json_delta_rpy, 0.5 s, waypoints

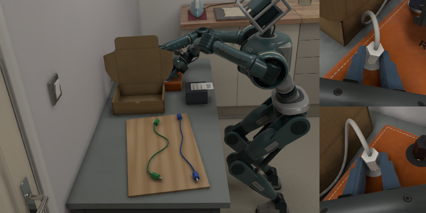R 716 -26 870, 60 57 -55, 69 -72 0, 22. L 546 -24 870, 71 40 -58, 49 -87 0, 22. Base. Camera 361 1827 1730, 11 -87 -49, -99 -9 -7

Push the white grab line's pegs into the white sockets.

{"right": {"position": {"x": -0.7, "y": 0.5, "z": -3.8}, "rotation": {"roll": -0.7, "pitch": 0.9, "yaw": 0.5}, "grip": 0.00}, "left": {"position": {"x": -0.7, "y": 0.4, "z": -0.9}, "rotation": {"roll": -0.3, "pitch": 0.8, "yaw": 0.0}, "grip": 0.00}, "base": {"forward": 0.0, "left": 0.2, "turn_left": 0.0}}
